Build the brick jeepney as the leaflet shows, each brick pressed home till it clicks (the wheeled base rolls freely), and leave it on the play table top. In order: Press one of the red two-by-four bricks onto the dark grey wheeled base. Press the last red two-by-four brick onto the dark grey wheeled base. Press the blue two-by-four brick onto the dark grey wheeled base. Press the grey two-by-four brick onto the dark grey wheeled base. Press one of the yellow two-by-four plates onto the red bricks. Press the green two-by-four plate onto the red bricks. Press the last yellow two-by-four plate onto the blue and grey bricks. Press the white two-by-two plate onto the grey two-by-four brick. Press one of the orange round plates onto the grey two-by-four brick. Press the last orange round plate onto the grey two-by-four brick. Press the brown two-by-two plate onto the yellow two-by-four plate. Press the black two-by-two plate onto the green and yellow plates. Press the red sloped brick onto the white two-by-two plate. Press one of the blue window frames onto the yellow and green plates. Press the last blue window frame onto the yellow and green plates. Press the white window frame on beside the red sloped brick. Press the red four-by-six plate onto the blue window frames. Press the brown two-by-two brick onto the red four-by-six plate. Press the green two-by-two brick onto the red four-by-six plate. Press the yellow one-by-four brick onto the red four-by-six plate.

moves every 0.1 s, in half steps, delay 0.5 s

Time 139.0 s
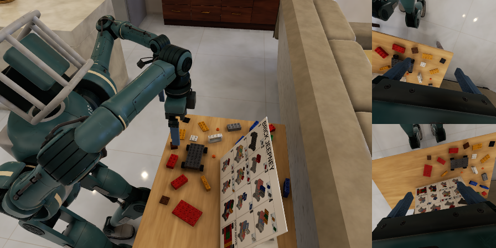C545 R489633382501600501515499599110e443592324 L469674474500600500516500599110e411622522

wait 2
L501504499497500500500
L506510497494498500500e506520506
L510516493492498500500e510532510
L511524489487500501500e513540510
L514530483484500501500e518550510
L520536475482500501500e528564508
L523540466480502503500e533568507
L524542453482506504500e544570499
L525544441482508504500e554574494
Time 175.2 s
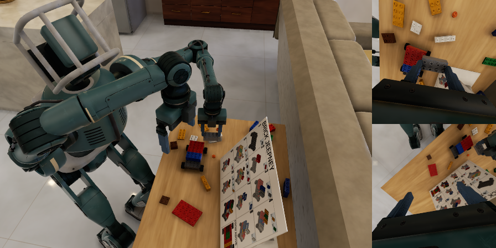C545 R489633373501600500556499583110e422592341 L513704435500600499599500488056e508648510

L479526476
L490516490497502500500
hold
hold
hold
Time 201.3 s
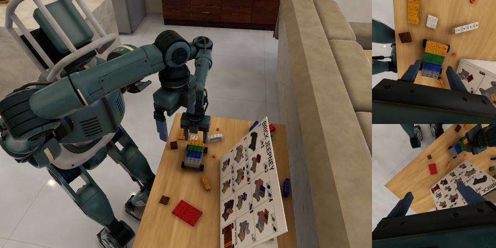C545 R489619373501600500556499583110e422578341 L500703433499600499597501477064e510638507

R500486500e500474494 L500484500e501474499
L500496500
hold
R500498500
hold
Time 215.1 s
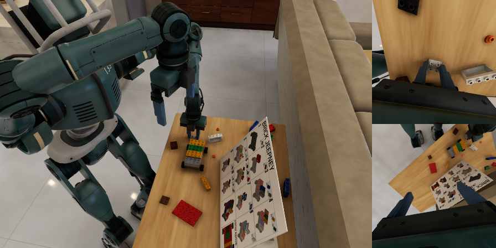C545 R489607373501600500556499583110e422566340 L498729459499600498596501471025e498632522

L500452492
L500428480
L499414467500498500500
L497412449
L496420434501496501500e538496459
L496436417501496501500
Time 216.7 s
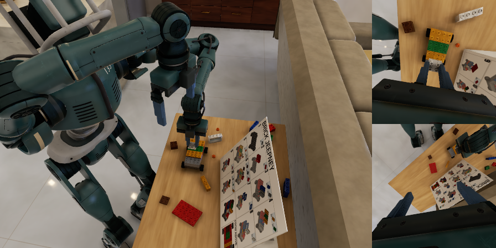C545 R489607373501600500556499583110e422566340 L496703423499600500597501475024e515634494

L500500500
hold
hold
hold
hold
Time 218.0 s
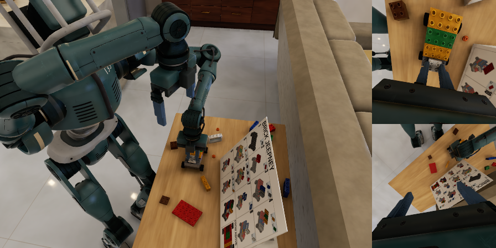C545 R489607373501600500556499583110e422566340 L496714417499600499597501476024e516640488

L501524504
L501526507
L501528507
L501524507e500502497
L501514504
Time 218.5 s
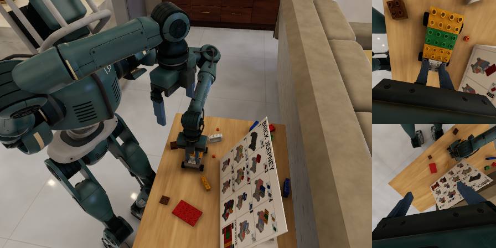C545 R489607373501600500556499583110e422566340 L496717417499600499597501476025e515641488

L501502501
L500500500
hold
hold
hold
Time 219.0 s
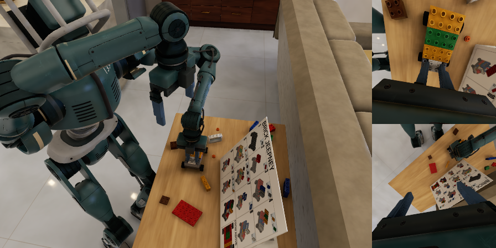C545 R489607373501600500556499583110e422566340 L496717417499600498597501476024e515640488

hold
L500500500500500500510
L500500500500500500508
hold
hold
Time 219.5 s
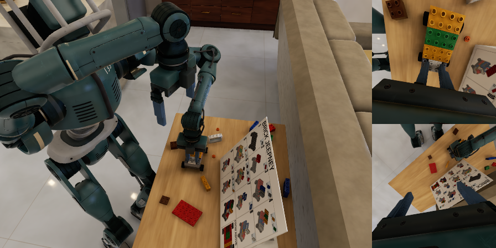C545 R489607373501600500556499583110e422566340 L496717417499600499597501476024e515640487

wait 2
L501490501500498500500
L503478503500494500500
L508476506500484500500
L516478507500472500491
L523480514500466500500
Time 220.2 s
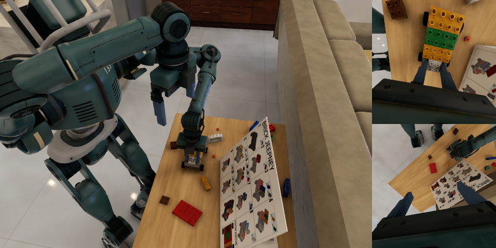C545 R489607373501600500556499583110e422566340 L496717417499600499597501476032e515640487

L530482518500464500500
L535486521500462500500
L537490523501462501500
L537496523500464500500
L538502524500464500500
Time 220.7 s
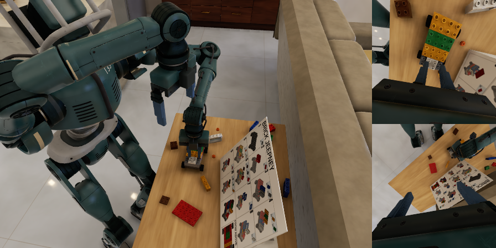C545 R489607373501600500556499583110e422566340 L499711419499600499600501495023e515638491

L537508523500462500500
L537514523500462500500
L533520521500464500500
L530528518500464500500e497500506
L524534513500464500500
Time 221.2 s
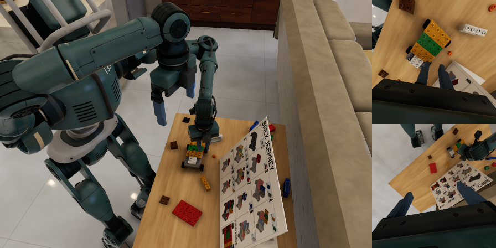C545 R489607373501600500556499583110e422566340 L509709425499600499595501530023e513636499

L518536510500464500500
L511538508500474500500
L507538504500484500500
L501538501500492500500
L500532500
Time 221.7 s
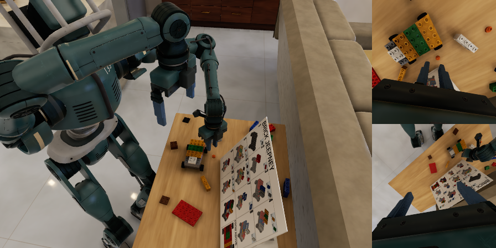C545 R489607373501600500556499583110e422566340 L518715431499600499579502562023e511636502

L500520500
L500506500
hold
hold
hold
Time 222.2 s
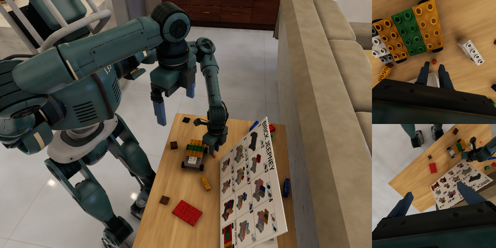C545 R489607373501600500556499583110e422566340 L520725432499600499569502573023e511640500

L500510500500500500490
L500518500
L500518500
L500510500
L500504500
L500502500
hold
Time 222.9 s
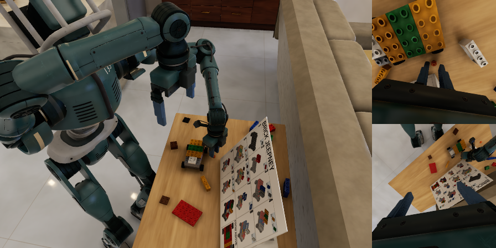C545 R489607373501600500556499583110e422566340 L520727432499600499569502572018e511641500

L500500500500500500486
hold
hold
hold
hold
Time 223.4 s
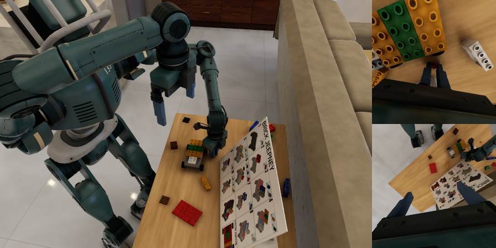C545 R489607373501600500556499583110e422566340 L520730432499600498569502572013e511642499

hold
L497478497501496499500
L493456493501492499500
L479434479500482500500
L465422465499470501500
L452424452500464500500e516482476
L445438445500464500500
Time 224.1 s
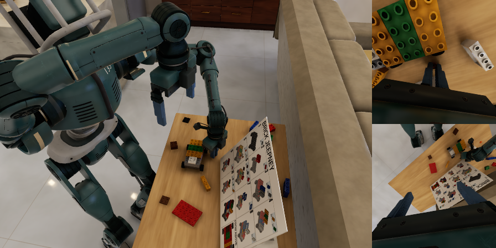C545 R489607373501600500556499583110e422566340 L519729432499600499569502573008e511642500

L445470445501464501500
L452500452500464503500
L469522469499470501500
L484530484500476500500
L494520494
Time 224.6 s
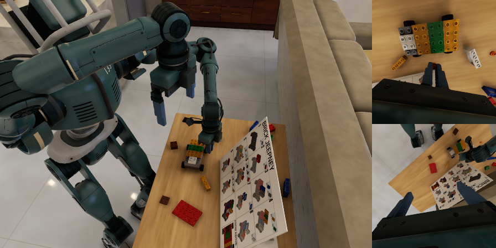C545 R489607373501600500556499583110e422566340 L511710423500600499550501587008e514638495

hold
L500500500
hold
hold
hold
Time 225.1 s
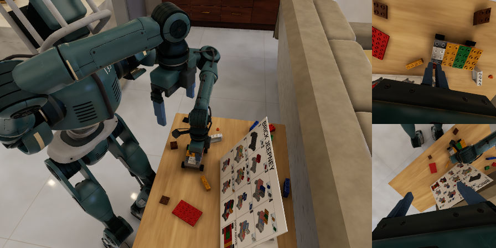C545 R489607373501600500556499583110e422566340 L502712414499600499524501597008e515643487

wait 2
L500508500500498500505
L500514500
L499512501
L499508501
L497508500
L497508500
L500508500
L501510501
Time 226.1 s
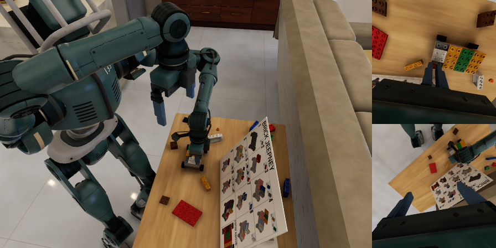C545 R489607373501600500556499583110e422566340 L502714414499600499523501597008e515644487

L501514501
L501514501
hold
hold
L503508503
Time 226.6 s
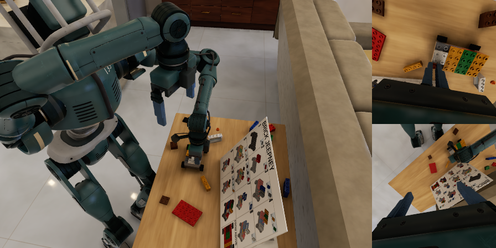C545 R489607373501600500556499583110e422566340 L501716414499600499523501597008e514645487

L501502501
hold
hold
hold
L501502501500500500510
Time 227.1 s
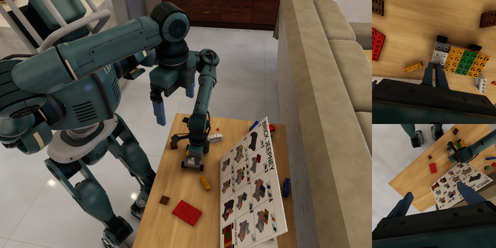C545 R489607373501600500556499583110e422566340 L501717414499600499523502597008e514645487

L501502501500500500508
hold
hold
hold
hold
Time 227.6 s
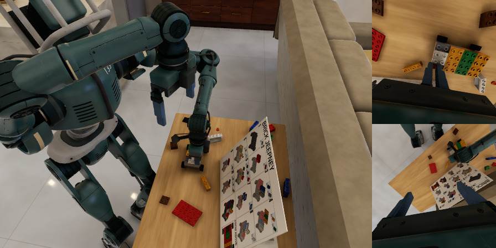C545 R489607373501600500556499583110e422566340 L501717414499600499523501597010e514645487

L503488503
L506474511500500500507
L518468535
L528470562
L537478582e479460583
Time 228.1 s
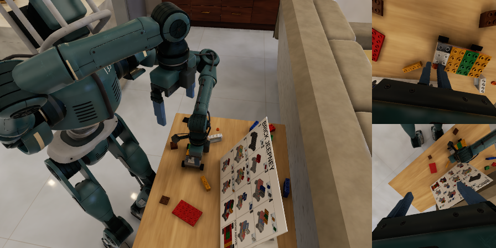C545 R489607373501600500556499583110e422566340 L501717414499600499523501597016e514645487

L541488592e470458586
L543496596
L543504596
L543510596
L541518595
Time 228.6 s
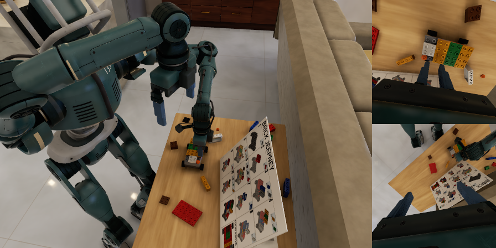C545 R489607373501600500556499583110e422566340 L507710426499600499523502597023e512638500

L543528593
L540536588
L535546578
L530554564
L518550544
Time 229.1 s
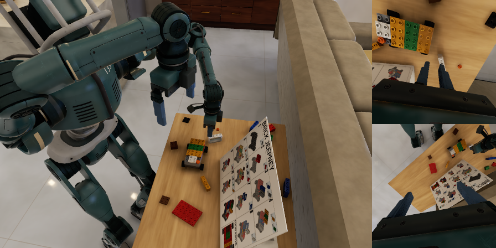C545 R489607373501600500556499583110e422566340 L519711453499600498523502597023e500629521

L509536523
L504518507500502497500
L501506501
L500500500500500500500
hold
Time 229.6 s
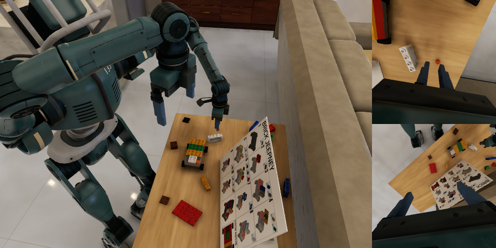C545 R489607373501600500556499583110e422566340 L527724472499600499523502597023e495628526

hold
L500510500500500500490
L500518500
L500518500
L499512499
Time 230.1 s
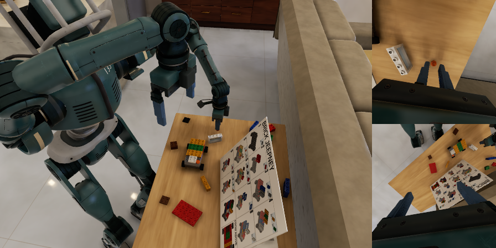C545 R489607373501600500556499583110e422566340 L528726473500600498524502597023e495629525

hold
hold
L500500500500500500486
hold
hold
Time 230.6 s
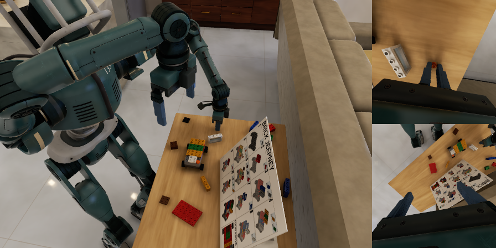C545 R489607373501600500556499583110e422566340 L528729472500600498524502597013e496630524

hold
hold
hold
L497480494
L491458486
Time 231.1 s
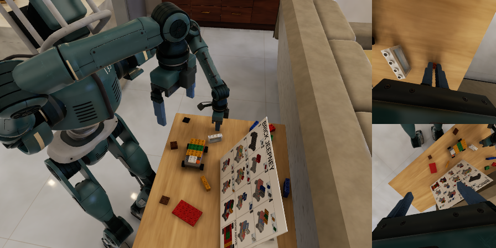C545 R489607373501600500556499583110e422566340 L527730472500600498524502597008e496630524

L477442466
L463436446
L452444432
L448456422
L445466419e532512465
L442474417
L443482415
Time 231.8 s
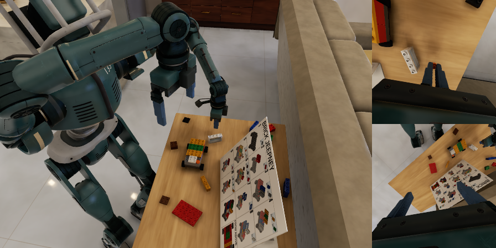C545 R489607373501600500556499583110e422566340 L523718465500600498524502597008e495628526

L440488415
L442494414
L442502414
L443510418e534536409
L449516427e527530414
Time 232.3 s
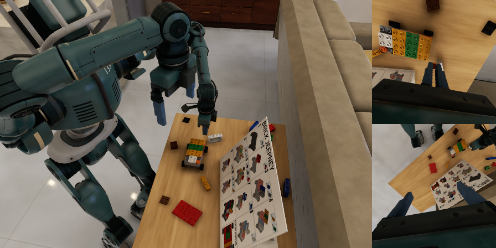C545 R489607373501600500556499583110e422566340 L508709443499600499524501597008e503632516

L465518448
L477520469
L490512487
L499504496
hold
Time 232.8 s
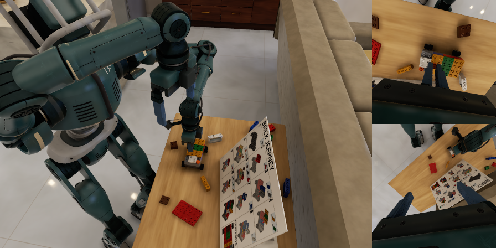C545 R489607373501600500556499583110e422566340 L492710421499600499524501597008e514642492

L500500500
hold
hold
hold
hold
hold
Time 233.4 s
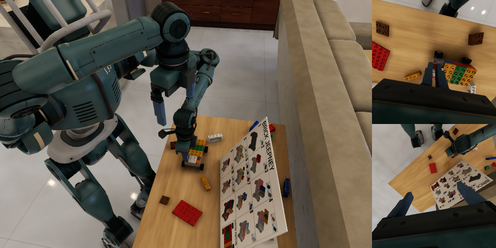C545 R489607373501600500556499583110e422566340 L489713417499600499524502597008e514645487

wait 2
L501502504500500500505
L500504508
L500508508
L500510503
L501510499
L501508499
L503506500
L503508500
L500510500
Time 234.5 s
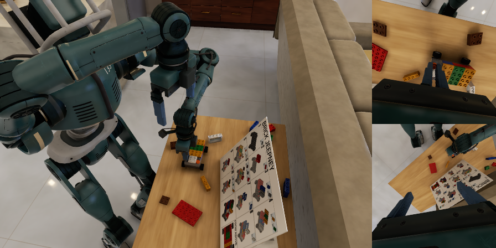C545 R489607373501600500556499583110e422566340 L490714418499600499524502597008e514645489

L500510500
L500512503
L500514503
hold
hold
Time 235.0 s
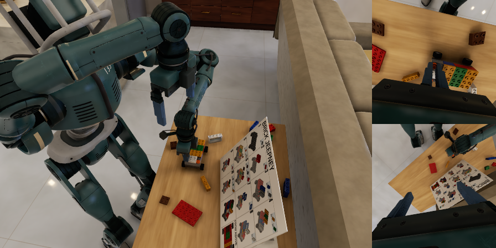C545 R489607373501600500556499583110e422566340 L490716418499600499524502597008e514646488

L500508503
L500504503
L500502500
L500502500
hold
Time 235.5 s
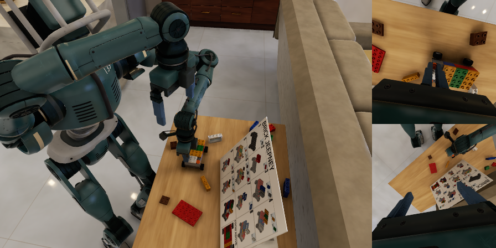C545 R489607373501600500556499583110e422566340 L490717418499600498524502597008e513646488

hold
L500502500500500500510
L500502500500500500508
hold
hold
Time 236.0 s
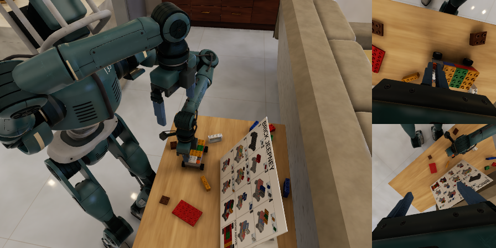C545 R489607373501600500556499583110e422566340 L490717418499600499524502597008e513646488

hold
hold
L497488497
L493472490500500500523
L479468462500502500500
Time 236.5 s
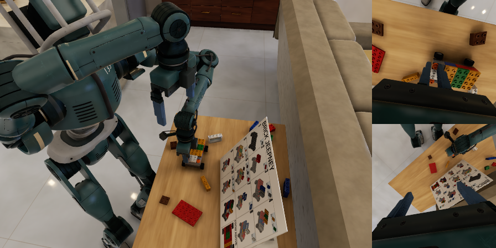C545 R489607373501600500556499583110e422566340 L490717418499600499524502597016e513646488

L463476435500504500500
L453492417500506500500e506518398
L449506410500508500500e496522388
L449522410500508500500e484528391
L450534414500508500500
L455544421499510501500
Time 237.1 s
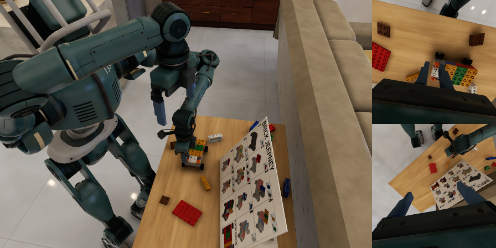C545 R489607373501600500556499583110e422566340 L487712412499600499525502597033e515647479

L460550432499508501500
L474548458499506499500
L486536477
L496520490
hold
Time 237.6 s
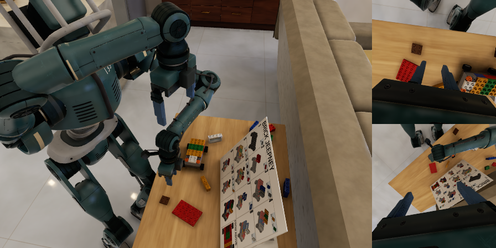C545 R489607373501600500556499583110e422566340 L474716388499600499532501595039e511655451

hold
hold
hold
L500510500500500500490
L500518500
